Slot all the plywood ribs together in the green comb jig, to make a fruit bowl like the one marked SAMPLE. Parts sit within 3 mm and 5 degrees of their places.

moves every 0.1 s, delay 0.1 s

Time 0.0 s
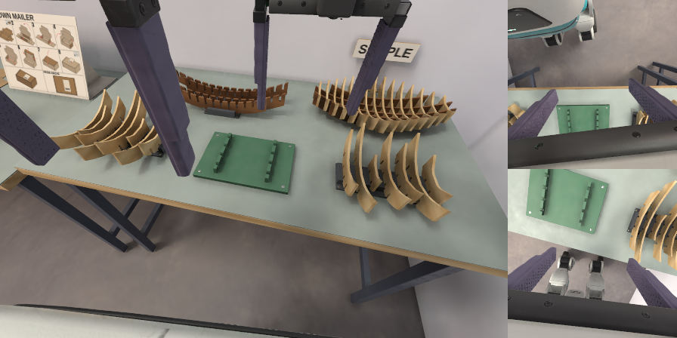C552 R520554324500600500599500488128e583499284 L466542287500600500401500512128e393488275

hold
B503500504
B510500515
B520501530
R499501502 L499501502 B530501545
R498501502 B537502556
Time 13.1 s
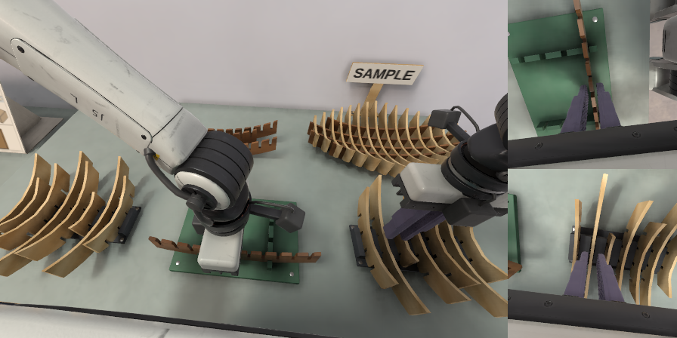C552 R566601290500600500599500488017e629528249 L490612285500600500489500401017e432499303

L500488501
L498476504
L497466508
L492471521
L486484536
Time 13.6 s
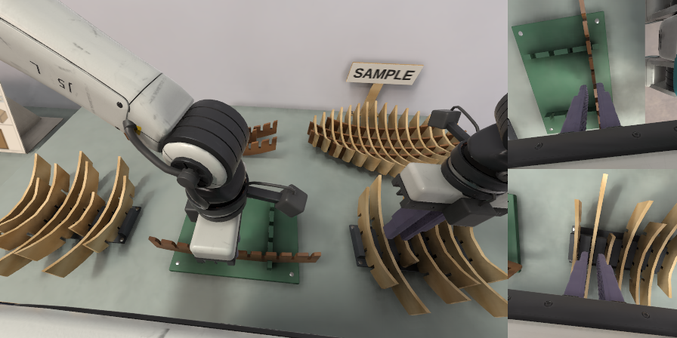C552 R566601290500600500599500488017e629528249 L489600288500600500488501401017e423496299

L483494545e474509498
L482498546e480510499
L482500546e484511501
L483500546e487511502
L483501546e491510502
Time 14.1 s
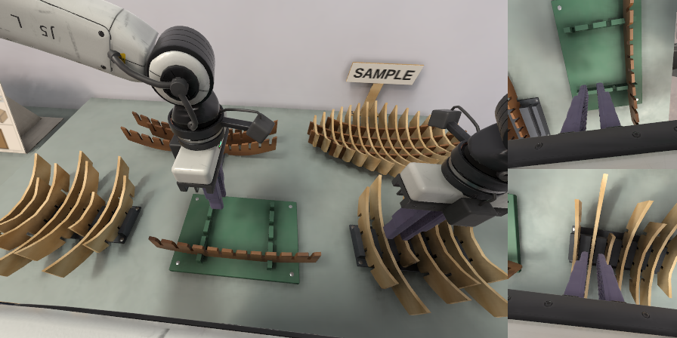C552 R566601290500600500599500488017e629528249 L481597310500600499488499401017e413500299

L483500547
L483500546
L482500546
L482500546
L483500546
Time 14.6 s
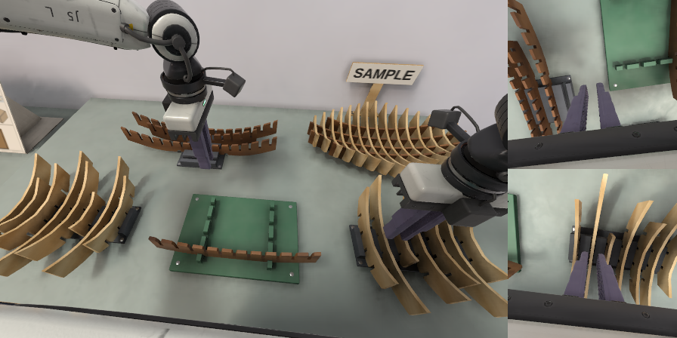C552 R566601290500600500599500488017e629528249 L472598336500600499488499401017e409507301

L484502544
L485505542e512510509
L489507531
L494508519
L498506509
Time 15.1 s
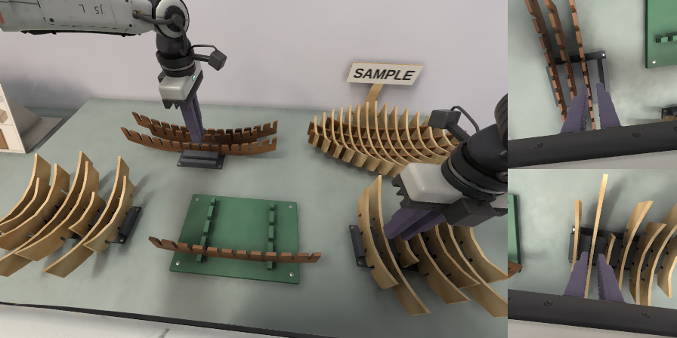C552 R566601290500600500599500488017e629528249 L464600358500600499489499401017e414514306

hold
hold
hold
L500507500
L500515500
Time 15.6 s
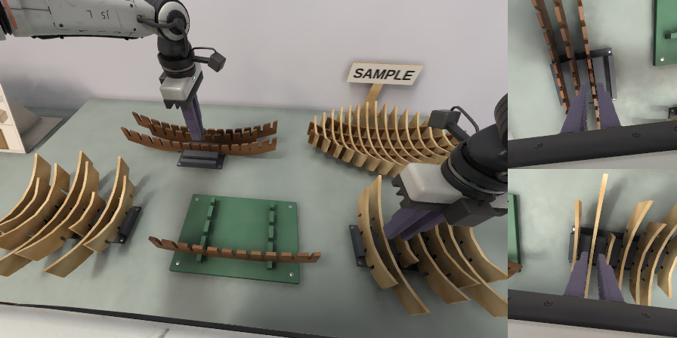C552 R566601290500600500599500488017e629528249 L463601361500600500488500401017e415515306

L500521499
L500522500
L500519500
L500514500
L500507500
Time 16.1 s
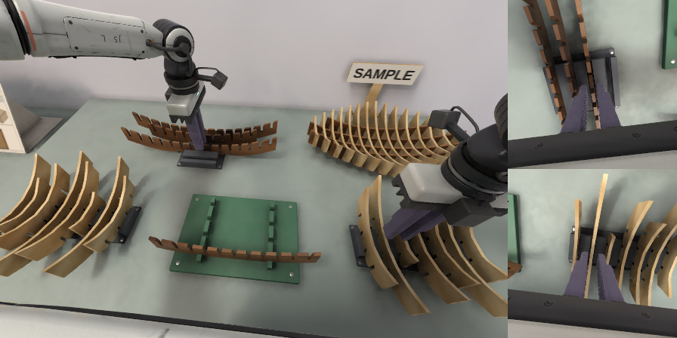C552 R566601290500600500599500488017e629528249 L463612361500600500489500401017e415521308

L500503500
hold
hold
L500499500500500500483
hold
